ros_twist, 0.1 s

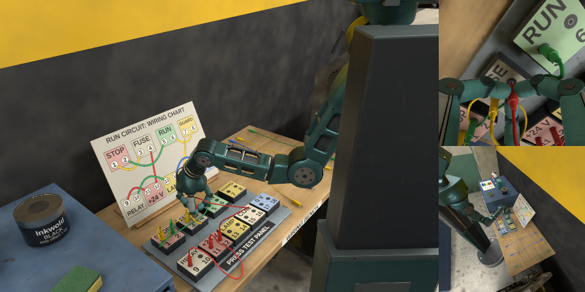R 184 424 57, -1 -4 -100, -51 -86 4, 6, tips 0 -11 136, 10 6 138, -10 6 137. Base. Camera -655 310 757, 87 3 -48, 1 -100 -4

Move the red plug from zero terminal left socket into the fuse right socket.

twist: {linear: {x: 0.000, y: 0.000, z: 0.000}, angular: {x: 0.00, y: 0.00, z: 0.00}}
gripper: {position: 0.022}
thumb: {thumb_x: 0.000, thumb_y: 0.000, thumb_z: 0.000}
index: {index_x: 0.000, index_y: 0.000, index_z: 0.000}
middle: {middle_x: 0.000, middle_y: 0.000, middle_z: 0.000}
cmd_vel: {linear: {x: 0.000, y: 0.000}, angular: {z: 0.00}}
